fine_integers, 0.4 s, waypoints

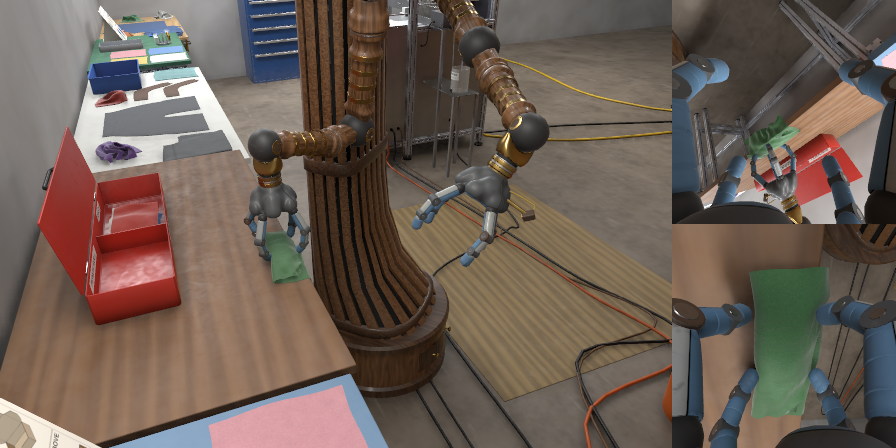R -42 -574 872, 3 2 -100, 100 5 3, 102, tips 0 -61 179, 61 0 179, 0 61 179, -61 0 179. L 406 -546 991, -44 -40 -81, 70 -72 -2, 160, tips 0 89 179, 90 0 179, 0 -90 179, -90 0 179. Base. Camera 643 -1505 1599, -41 76 -51, 89 46 -3
-4198,-57436,87248,21564,22763,540,10204,0,-6083,17885,6056,12,17864,-30,6081,17903,-6125,37,17898,40618,-54640,99067,25935,10609,-8574,15971,0,8942,17854,8956,9,17894,0,-8989,17872,-9010,-4,17906,0,0,0

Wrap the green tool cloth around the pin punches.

-4125,-57332,89468,21492,22866,14,10799,0,-6383,17885,6356,12,17864,-30,6381,17903,-6358,9,17840,40605,-54615,99068,26037,10631,-8539,15889,0,8957,17851,9019,9,17837,0,-8939,17846,-9023,-4,17850,-4,0,1
